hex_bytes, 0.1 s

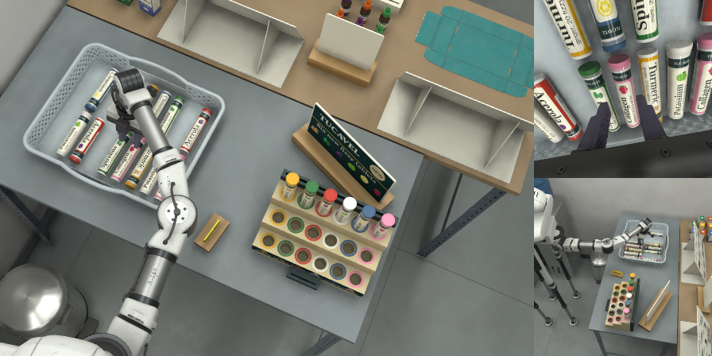R -267 1554 718, -10 97 -24, 91 0 -41, 35. Base. Camera 2494, 7 93 37, 100 -7 0

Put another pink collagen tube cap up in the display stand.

82C81688D80780081BAE8800800800
